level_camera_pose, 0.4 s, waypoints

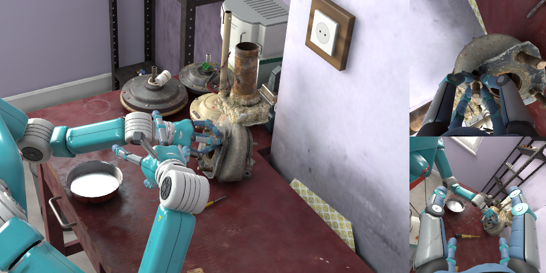R -66 850 1079, -32 29 90, 94 19 27, 126, tips 0 -73 123, 72 0 123, 0 72 123, -72 0 123. L 77 1090 1435, 92 31 25, -15 85 -51, 17, tips 0 15 124, 18 0 124, 0 -16 123, -12 0 122. Camera 1227, 3 60 80, 100 -5 0
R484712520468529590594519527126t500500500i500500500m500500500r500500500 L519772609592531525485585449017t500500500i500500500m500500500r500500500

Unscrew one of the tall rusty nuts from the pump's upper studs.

R484713520 L520772609591531525464592515033t500509499i508500499m500490499r488500500
